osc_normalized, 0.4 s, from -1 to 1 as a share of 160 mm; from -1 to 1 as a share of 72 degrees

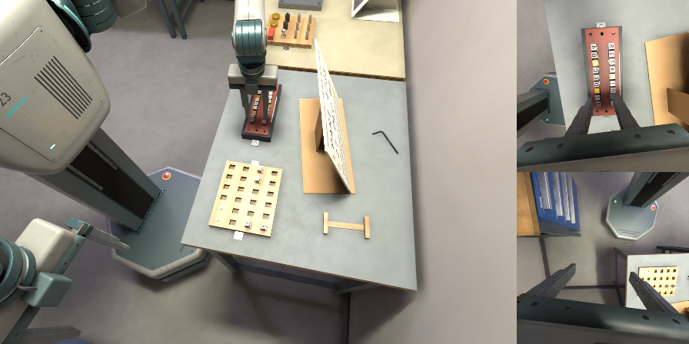R 393 -260 1074, 0 0 -100, 0 100 0, 128. L 436 315 873, 0 0 -100, 97 26 0, 46. Base. Camera 677 -180 1540, -21 40 -89, 93 37 -5

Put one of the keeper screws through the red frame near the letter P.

[0.001, -0.003, -0.001, 0.000, 0.000, 0.000, -1.00, 0.020, -0.573, -0.013, 0.004, 0.000, 0.071, 0.69, 0.000, 0.000, 0.000]
